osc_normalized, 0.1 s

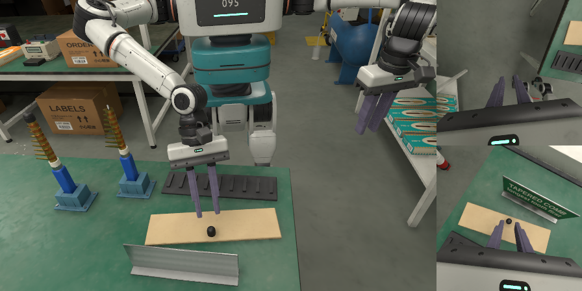R 614 -84 78, 39 8 -92, 20 -98 0, 30. L 457 324 177, -10 -3 -99, 21 -98 0, 26. Base. Camera 1028 -31 590, -79 -3 -62, 1 100 -6

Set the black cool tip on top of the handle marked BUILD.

[0.041, 0.006, -0.059, 0.000, 0.000, 0.000, 0.53, 0.000, 0.000, 0.000, 0.000, 0.000, 0.000, 0.60, 0.000, 0.000, 0.000]
